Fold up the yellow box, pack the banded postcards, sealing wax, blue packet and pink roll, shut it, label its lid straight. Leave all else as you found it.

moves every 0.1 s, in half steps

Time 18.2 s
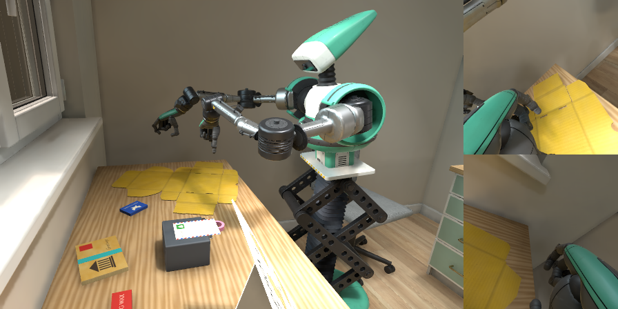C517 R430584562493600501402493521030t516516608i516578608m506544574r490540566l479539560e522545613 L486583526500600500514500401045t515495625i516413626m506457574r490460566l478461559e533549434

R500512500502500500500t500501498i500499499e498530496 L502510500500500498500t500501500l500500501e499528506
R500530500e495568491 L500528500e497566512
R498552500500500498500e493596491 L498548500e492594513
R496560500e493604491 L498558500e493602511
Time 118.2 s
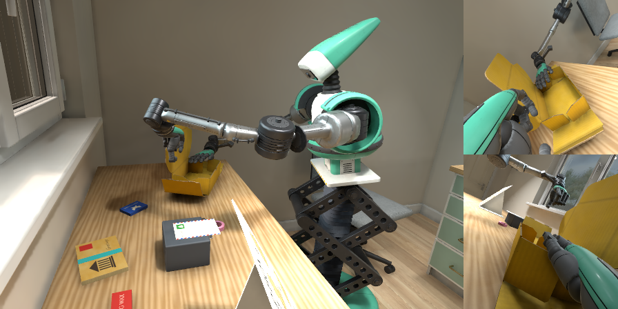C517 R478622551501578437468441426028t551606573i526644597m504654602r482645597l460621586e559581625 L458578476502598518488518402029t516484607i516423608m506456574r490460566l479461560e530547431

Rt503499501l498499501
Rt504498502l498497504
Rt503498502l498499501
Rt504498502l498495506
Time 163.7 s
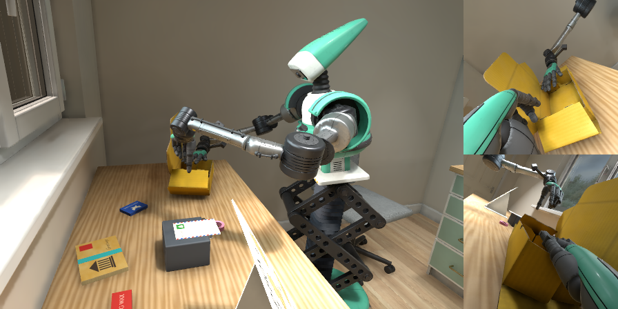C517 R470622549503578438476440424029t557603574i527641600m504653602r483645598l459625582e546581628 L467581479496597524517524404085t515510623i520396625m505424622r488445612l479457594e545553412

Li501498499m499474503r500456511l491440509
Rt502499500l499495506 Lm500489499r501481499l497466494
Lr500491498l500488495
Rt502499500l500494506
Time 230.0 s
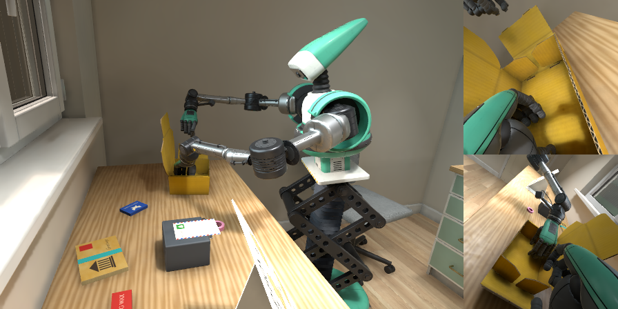C517 R459585570501599483506483402029t516517607i516577607m506544574r490540566l478539560e532550627 L462620514499600501534501406044t515483625i521424626m504424626r488423622l473421609e528563433

R480452568498504498500e502472504
R486470546 Lt500502500
R492490518
R496502500502500500500
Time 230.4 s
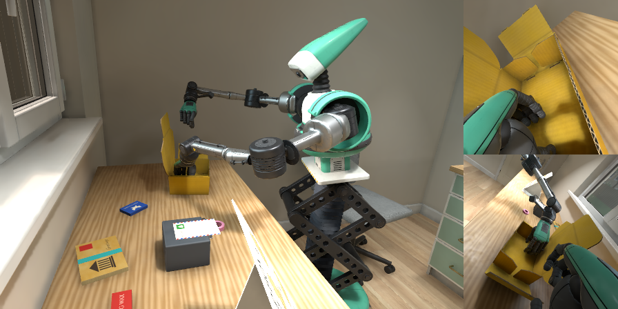C517 R457578579501598482505482402029t516516607i516577607m506544574r490540566l478539560e532546627 L462620514499600500534501406044t515483625i521424626m504424625r488423622l473421609e528563433

Li500499500
Lm501499500
Ri500500501
Rt501499504i500503506m500500504r500500501
Rt503492512i500512514m499505522r500498512l501499504
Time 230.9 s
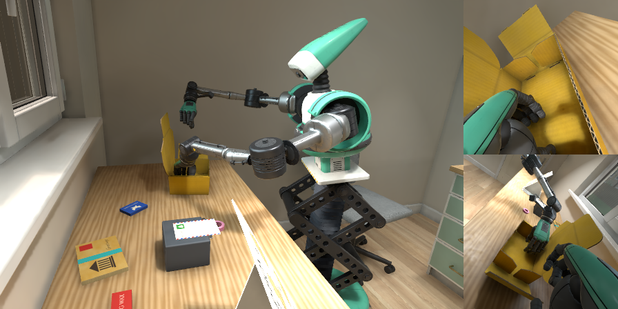C517 R457578579500599483504483402030t516516608i516578610m506544575r490540566l478539560e532546628 L462620514499600500534501406044t516483624i521424625m505423625r488423622l473421609e528563433

Rt499482516i502522516m498528544r498512541l501500525 Lt499502500
Rt497476511i504523509m498551543r496539553l497524545
Rt499482504i505513502m499550525r497564538l492559538 Lm500500501
Rt500490499i503505499m500531507r500547515l493562515 Lm499500501
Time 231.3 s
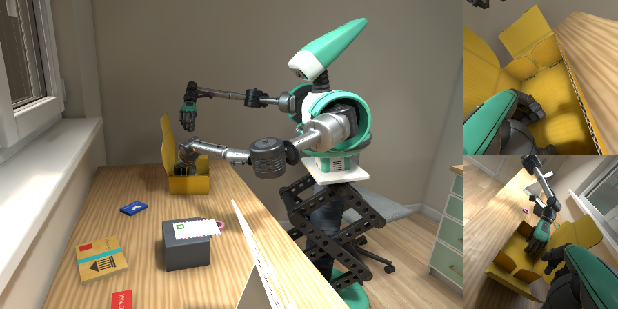C517 R457578579500599483504483402090t515492624i520605624m504589625r486577622l475564607e532546628 L462620514499600501534501406044t515483624i521424625m505423625r488423622l473421609e528563433

Rt500496499m500517500r501524500
Rr501512498l500514494
Rl500505497 Lt499501501i500499500
Rr500505499
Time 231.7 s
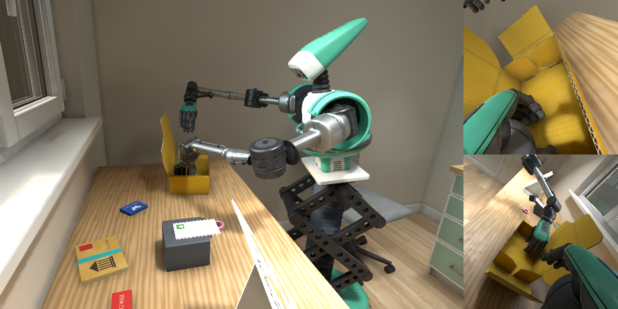C517 R457578579500599483504483402096t515488623i521603625m504606625r488604622l472603603e532546628 L462620514499600501534501406044t515483624i521424625m504424625r488423622l473421609e528563433

hold
hold
Rl500499501
hold
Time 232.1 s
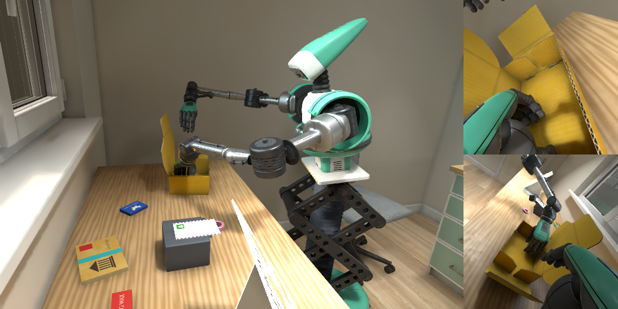C517 R457578579500598483504483402096t515488623i521603625m504606625r488607622l472604602e532546628 L462620514499600500534500406044t515483625i521424625m504424625r488423622l473421609e528563433

Rl500500501
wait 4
Lt500501500
hold
Li501499501
hold
hold
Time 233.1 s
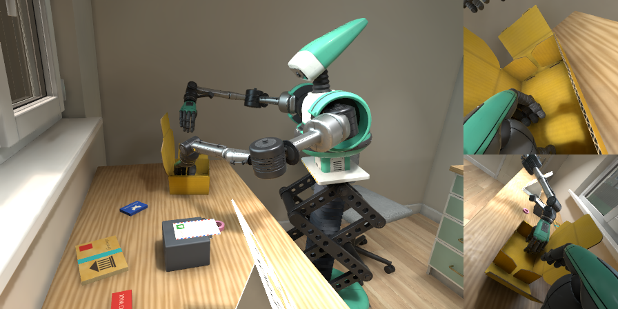C517 R457578579500599483504483402096t515488623i521604625m504606625r488607622l472603603e532546628 L462620514499600501534501406044t515483624i521424626m504424625r488423622l473421609e528563433

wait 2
Li500499500
hold
R494508506t500512502i500495501m500494500r500494500l500495502
R492518518500500504500t500517502i500489501m500489500r500489500l500491504
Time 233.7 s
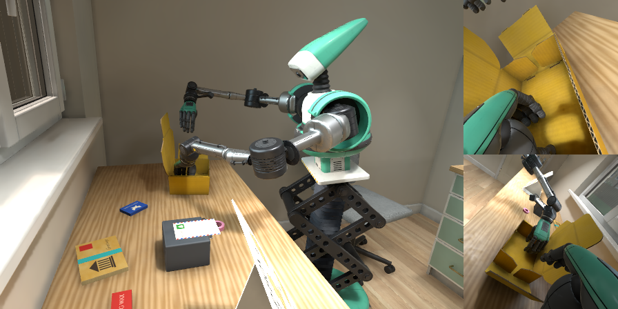C517 R457579580500599483504483402092t515494624i520599626m504603625r488603622l472598605e532546627 L462620514499600501534501406044t515483624i521424626m504424625r488423622l473421609e528563433

R490526526500502508500t500516501i500490500m500488500r500488500l500489505
R490530530500502508500t500512500i501494499m500488500r500488500l500491503 Lt499500500
R488530530500502508500t500504500i501493499m500488500r500488500l500494501
R488528530500500508500t500503500i500501500m500499500r500495500l500499500
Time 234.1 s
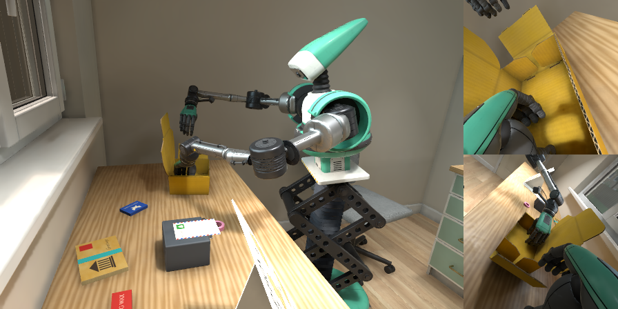C517 R455585586494598483504483402065t515508625i521588626m504587625r488587622l473586610e534548630 L462620514499600501534501406044t515483624i521424625m504424625r488423622l473421609e528563433

R488528530498500508500t500512499i500496500m500499500r500497500l500501500
R490530530498500508500t500501500i500498500m500497500r500498500l500499500
R490534526498502508500t500499500r500497500
R490536518496502508500i500496500m500496500 Lt499500501m501500500
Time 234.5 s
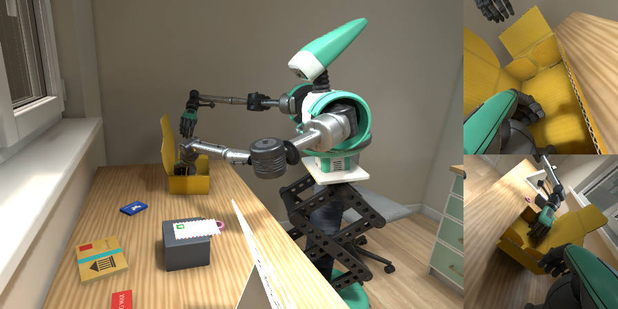C517 R453590592488597481505481402060t515511624i521587626m504585625r488584622l473585610e536551631 L462620514499600501534501406044t515483624i521424625m504424625r488423622l473421609e528563433

R492538508492502508500t500501500i500501500m500499500
R496540498488502506500t500512499i500496500m500498500
R498540490486502504500t500499500i500498500m500499500
R500540484486502502500t500496500
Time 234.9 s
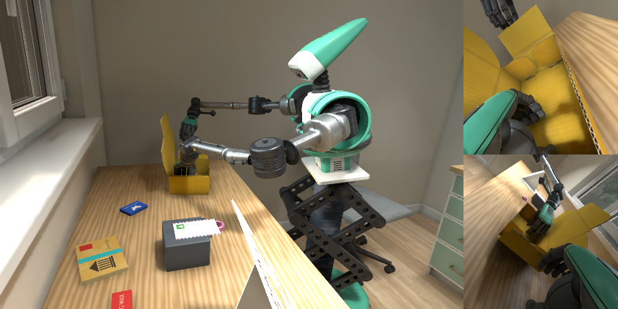C517 R453597591484595474505475403051t515517624i521584626m504583625r488584622l473585609e538556632 L462620514500600500534500406044t515482625i521423626m505424625r488423622l473421609e528563433

R500538482486502502500t500494500i500499500
R500538484486502502500e506518500 Lm499500500
R498530488490500502500 Lt499501500
R498516494
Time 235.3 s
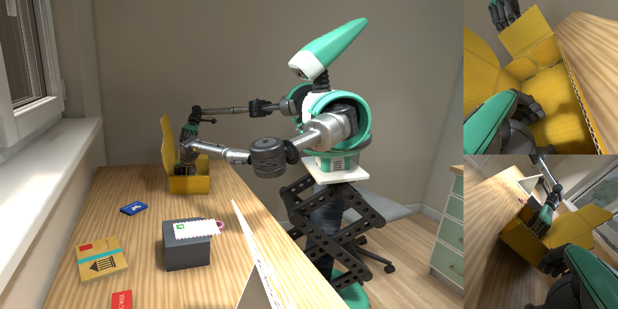C517 R453604588482592466504466406057t515511624i521583626m504583625r488584622l473585609e539559632 L462620514500600500534500406044t515482625i521424625m504424625r488423622l473421609e528563433

R498506496498500500500 Li500500499
hold
hold
R498496478496500500500 Lt499501500i500500501m500500501
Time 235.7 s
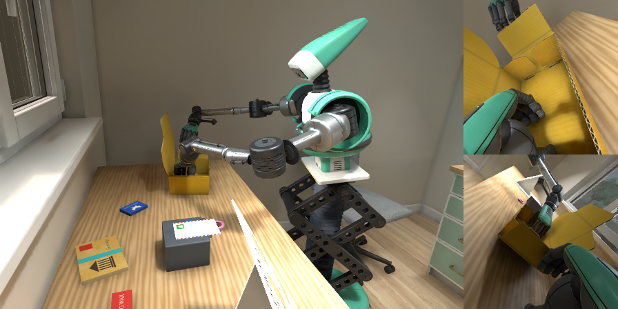C517 R453604587482592465504465406057t515511624i521583626m504583625r488584622l473585609e539560632 L462620514500600500534500406044t515482624i521424625m504424625r488423622l473421609e528563434

R500490456494502502500
R502482434492502502500
R504476426492502502500
R504474420492502502500
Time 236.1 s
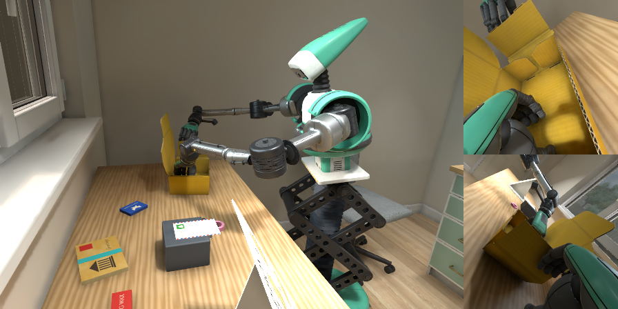C517 R454601576480590461504461408057t515511624i521583626m504583625r488584622l473585609e540561633 L462620514499600501534501406044t515483624i521424625m504424625r488423622l473421609e528563433

R504478420492502502500e496498498
R504488418488502502500e494504494
R504500416486502502500e494514490 Lm501499501
R506518418486504506500e500526490
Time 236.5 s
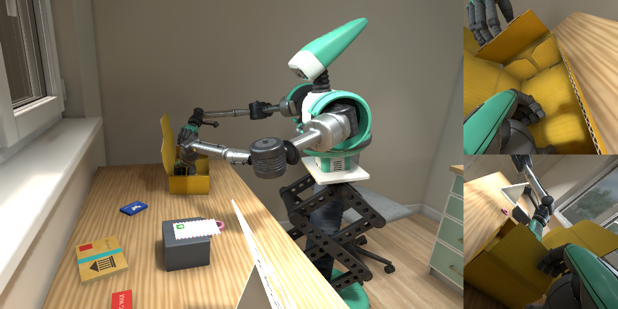C517 R456598557478586454503453412056t515511624i521581626m504583625r488584622l473585609e539562631 L462620514499600501534501406044t515483624i521424625m504424625r488423622l473421609e528563433

R506528422488508510500i500502500e506528494
R508536442494514518500
R508540464500518524500
R506538482508520528500i500502499 Lt498500501m500498501
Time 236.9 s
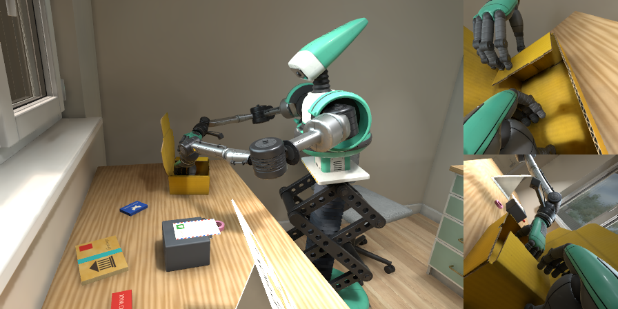C517 R457603547465581453501450413057t515511624i521583626m504583625r488584622l473585609e542567632 L462620514499600501534501406044t515483624i521424625m504424625r488423622l473421609e528563433

R506536488516520528500
R504530484520516526500
R500520482520512524500
R498510486514506514500i501499501
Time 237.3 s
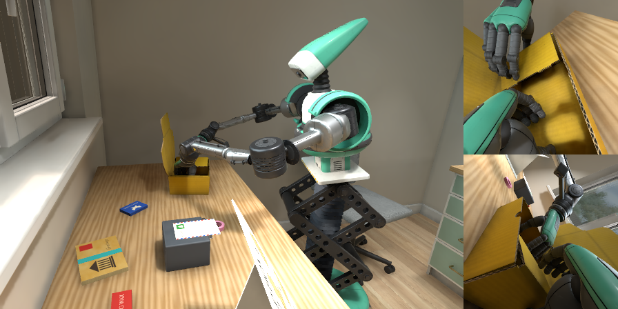C517 R457608545445577468499461408062t513507624i521585625m504583625r488584622l473585609e545565636 L462620514499600500534500406043t515482625i521424626m504424625r488423622l473421609e528563433

Rt502505501
R496506496502500500500t502507501i500497501m500499500r500495500l500496500
Rt502512500i500495500m500498500r500494500l500494500
Rt502517499i500493499m500497499 Lt499501500
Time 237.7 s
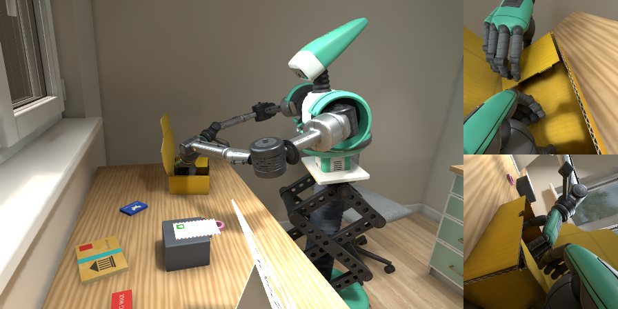C517 R458608545442576471499463407060t513507624i521583625m504581625r488579622l473580610e545564636 L462620514499600500534500406043t515482625i521424625m504424625r488423622l473421609e528563433

Rt503521498i500492499m500496499
Rt503518499i500494500
Rt503513499i500498500m500500501
Rt503509500i500501500 Lt499500500i499499500
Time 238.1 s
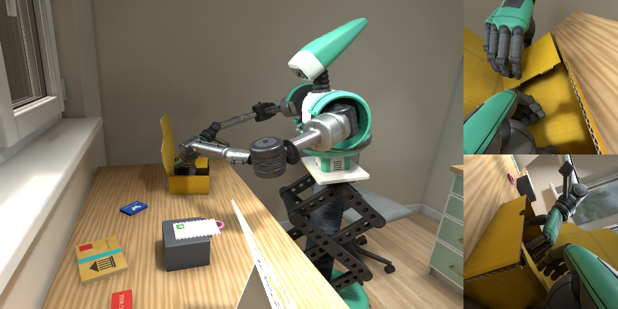C517 R457608545442576471498464407055t513509624i521579625m504579625r488578622l473579609e545564636 L462620514499600500534501406043t515483625i521424625m504424625r488423622l473421609e528563433

R496504492t503511500
R496510490510502504500t503523498i500494500m500498499
R498516490520504508500t504535493i500487498m500494498e476454496 Lt499500500i500499500
R498518492526504512500t505537492i500485498m500493498 Lm500497501
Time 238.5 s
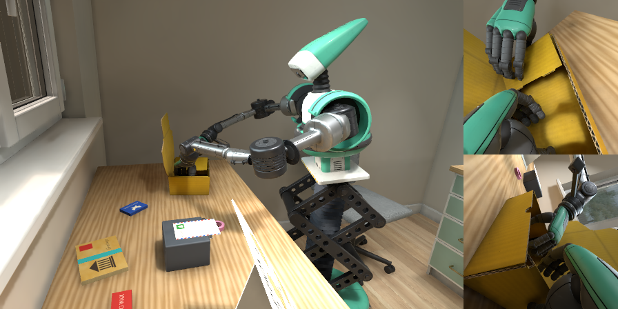C517 R457610545438576479498472404041t512518624i521573624m504576624r488578622l473579609e543560636 L462620514499600500534500406045t514485624i520425625m504425625r488423622l473421609e528563433

R500516494524502512500t507537490i500482497m500490499r500498500l500499500
R502512494522500510500t507532490i500484497m500490499r500493500l500493500 Lt501496500i500497501m499496501
R500512496518502508500t506528491i499485496m500490499r500489500l500489500 Lt501495500i500496501m499495501
R500512498516502508500t505525491i499488497m500492499r500489500l500489500 Lt502494500i501495501
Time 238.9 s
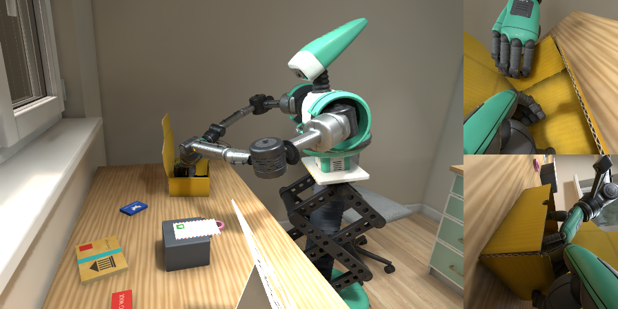C517 R457612546432573491498486401015t513533622i520563623m504563623r488569622l472571610e540554635 L462620514499600500534501406045t514485624i520426625m503424625r488423622l473421609e528563433

R498512500516502508500t505524491i500487496m500494499r500491500l500492500 Lt502494500m500496501
R498514502516502506500t506524490i500485495m500494499r500494500l500494500 Li501495501
R496516504514502506500t507525490i500484495m501494499r500496500 Lt501495500
R496518506514502506500i499484495m501494499r500497500l500497500
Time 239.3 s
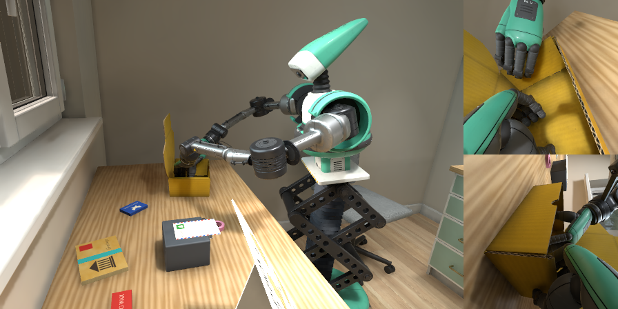C517 R457612546428570497498493400011t513535622i521561623m504561623r488562622l472564610e541557635 L462620513499600501534501406043t515482624i521424625m504422625r488423622l473421609e528563433

R496520508514502506500t507526490i499484495m500493498r500497500l500497500 Li500496500m500499501
R496520510514502504500i500483494m500492497
R496522512516502504500t507526489i500482494m500491497r500497500l500497500 Lt501499500
R496522512516504504500r500494498 Lm501500501
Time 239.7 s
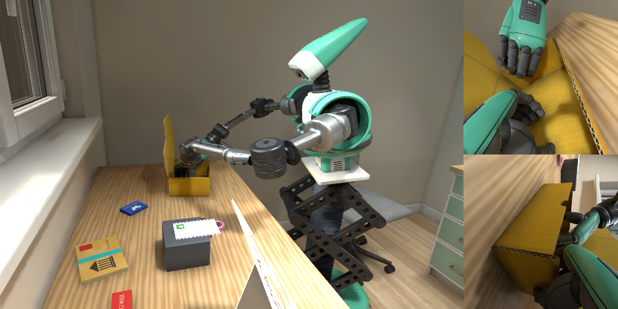C517 R458613547424565503498503400007t512538622i520560624m504560624r488560622l472560610e541559635 L462620513499600501534501406044t516480624i521421625m504422625r488423622l473421609e528563433

R496524514514504502500 Lt500501500
R494524516514502500500t508524490i500483493m501491496r501493497 Li499500500m501501501
R494524518514502500500 Li499501500
Li499500500
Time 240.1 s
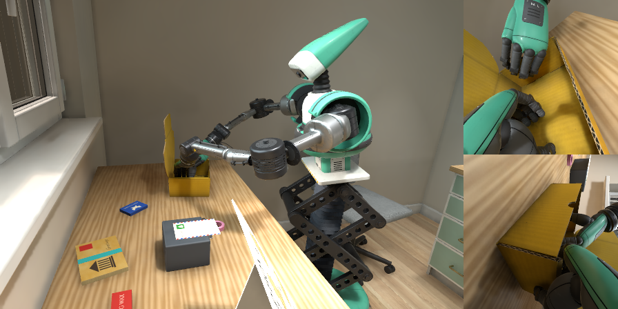C517 R458613547422562507499510401005t512539622i520559624m504559624r488558622l472559610e541559634 L462620514499600501534501406044t516481624i521421625m504422625r488423622l473421609e528563433

R496522516 Lt499496500i500503500m500501500
R496524516504504496500t506524488i500485494m500493497r500495498 Lt500493500i500504500m500502500
R494526516
hold
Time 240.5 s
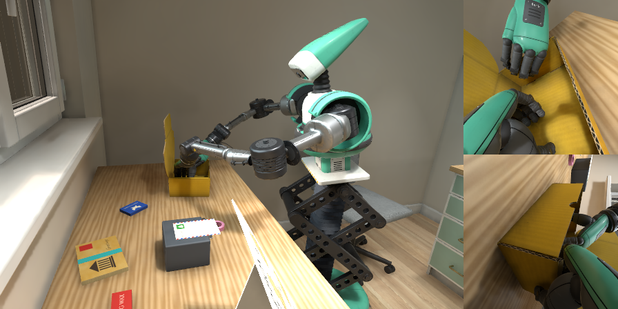C517 R458613547422562508498510401004t511540621i520559624m504559624r487559622l472559610e541559634 L462620513499600501534501406043t516480624i521421625m504423625r488423622l473421609e528563433

Lt500495500m500502500
R494524516504504496500 Lt500497500
Lt500499500i500503500
R496522514 Lt499500500
R496512508502502498500 Li500502500
R496504500500500500500 Lt499500500
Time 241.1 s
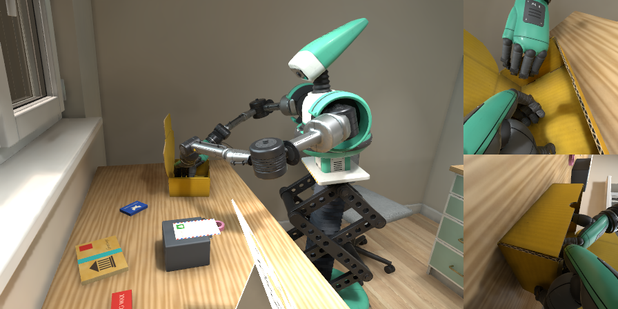C517 R458613547422562508499510401004t512540621i520559624m504559624r487559622l472559610e541559634 L462620514500600501534501406042t516481624i521422625m504425625r488423622l473421609e528563433

R496502498 Lm500499500
Lt499500500
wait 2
Lt500498500
hold
Li500501500
Lt500497500
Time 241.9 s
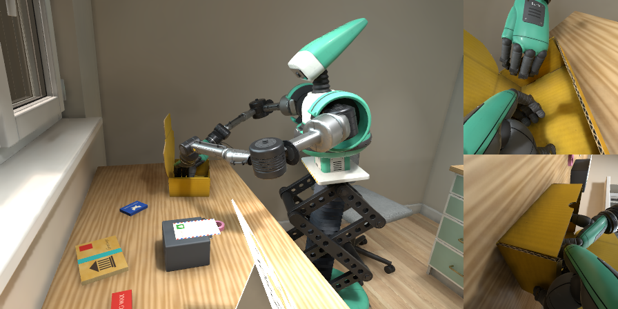C517 R458613547422562507499510401004t512539622i520558624m504559624r487558622l472559610e541559634 L462620514500600501534501406043t516482624i521423625m504424625r488423622l473421609e528563433

L504522496
R496506500 L504500496
R496510500 L502472496t500497500i500502500m500501500
R496512502 L498446498t500498500
R498514504t505526487i500487495m501495498r501497499 L496426504502498502500t499503500i501500500m500500501e496466492
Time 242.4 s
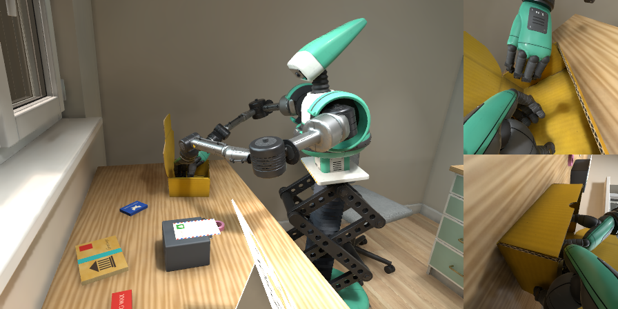C517 R457613547422562507499510401004t512539622i520558624m504558624r487557621l472559610e541560634 L463615513500600500534500406040t516479624i521424625m504425625r488423622l473421609e528561432

R498516504 L488424516506492504500m500499500e494466496
R498520504 L476422528512484506500
L466426542518476508500
L460432550522472510500
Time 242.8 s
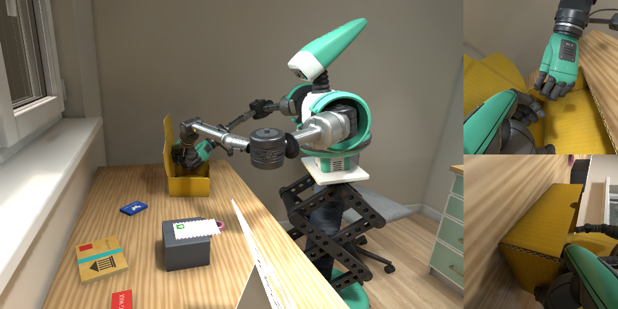C517 R458613547421561507499510400004t511539621i521558624m505558624r488558622l472559610e541560634 L459599519496600507543509410043t515482624i522424625m504424625r488423622l473421609e527555432

L458436552522470512500
L460440550522472512500l499500500
L474460532514482508500
hold
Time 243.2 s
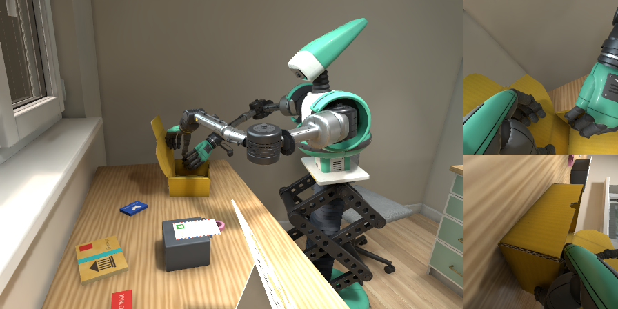C517 R458613547421561507499510400004t511539621i521558624m505558624r488558622l472559610e541560634 L452588528487597519556523421043t515482624i522424625m504424625r488423622l473422609e524553436

L496502502
Ll499499500
Lt501500500
Lt516493501i500489500m500496501
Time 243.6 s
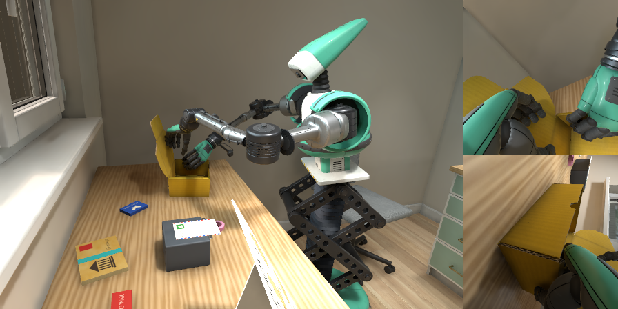C517 R458613547421561507499510400004t511539621i521558624m505558624r488558622l472559610e541560634 L451587529486597520557524422044t516482624i522423625m504424625r488423622l473422609e524553436

Lt540474494i502467496m500479503r499488501l499497500
Lt551453478i504446482m500455498r497464497l496487497
Rt507526487 Lt535438461i504452477m500441485r496446485l491472489
Lt501437455i503473482m501453480r496451477l490464481
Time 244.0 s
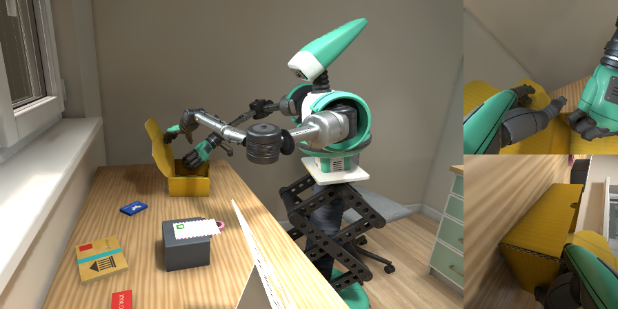C517 R458613547421561507499510400004t511539621i521558624m505558624r488558622l472559610e541560634 L452587529486597520557524422044t573426596i525367607m504368619r485378615l466400603e524553436

Lt485458469i501489491r498473484l493474484
Lt489484489i501493493m500490491r499490492l497488492
Lt496501502i497506506m500501501r500497497l498495496
Lt498515511i491536523m499538517r500520512l498505503
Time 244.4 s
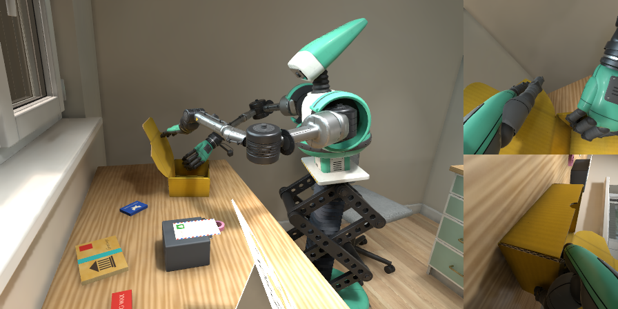C517 R458613547421561507499510400004t511539621i521558624m505558624r488558622l472559610e541560634 L451587529486597520557524422025t559400577i524364605m504355610r483360603l463381590e524553436

Lt488529513i491569527m500586505r504572513l505537514
Lt476540507i496580514m502592468r507595479l511570500
Lt469542496i499552502m502558450r506571453l512569468
Lt476530493i501529495r504527455l506539456
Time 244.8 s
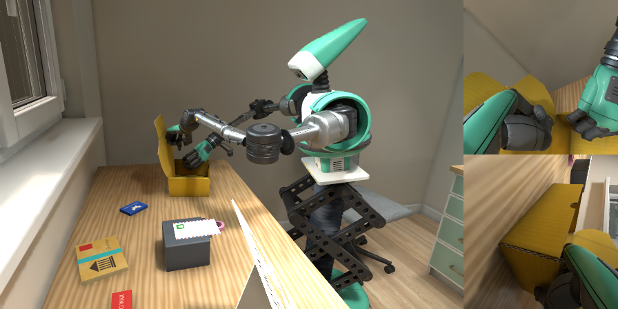C517 R458613547421561507499510400004t511539621i521558624m505558624r488558622l472559610e541560634 L451587529486597519557524422000t536439586i517443627m506453588r489456588l472452590e524553436

Lt487514496i500509498r501504479l504509471
Rt508526487r500497499 Lt494505497m500501496r500500492l504500490
Lt497502498l502500497
Lt498502499l501500499
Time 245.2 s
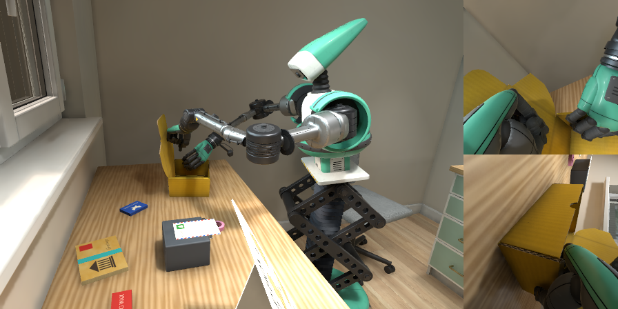C517 R458613547421561507499510400004t511539621i521558624m505558624r488558622l472559610e541560634 L451587529486597520557524422000t521455580i517452624m506456574r490460566l478461559e524553436

hold
L496504504
L490514532500498500500e486498526
L482526560e476502550
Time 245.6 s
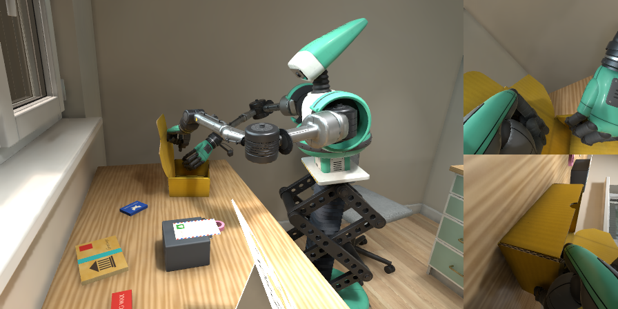C517 R458613547421561507499510400004t512539621i521558624m505558624r487558622l472559610e541560634 L451589533486597519558524422000t521456581i517453624m506457574r490460566l478461560e523553438

Re496496496 L478536574500498500500e474508564
L480542564e480514560
L488544538
L494546512
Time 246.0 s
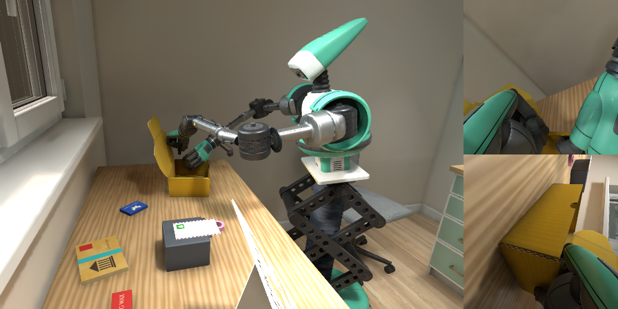C517 R458613547421561507499510400004t512539621i521558624m505558624r487558622l472559610e541559634 L448596544486597519558524422000t521456581i517453624m506457574r490460566l478461560e519556449

L496536500l501500500
L496526498
L498518498
L498518496
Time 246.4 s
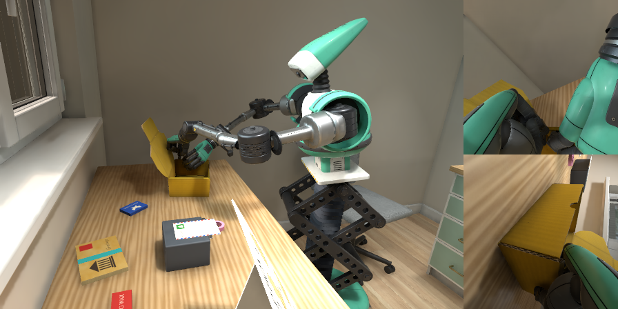C517 R458613547421561507499510400004t512539621i521558624m505558624r487558622l472559610e541559634 L448601544485597519558525422000t521456581i517453624m506457574r490460566l479461559e520558449

L498516496l499500501
L498522494
L498526494
Rt509527487 L496528494l500499500
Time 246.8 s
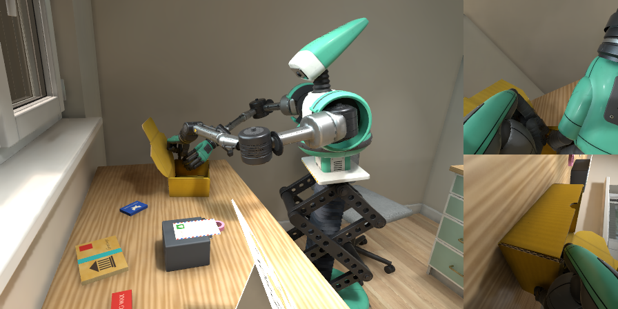C517 R458613547421561507499510400004t511539621i521558624m505559624r487558622l472559610e541559634 L448602543484597521558526423000t521456581i517453624m506457574r490460566l478461560e520559449

L496532494i499498501
L496534492
hold
Ll499500500
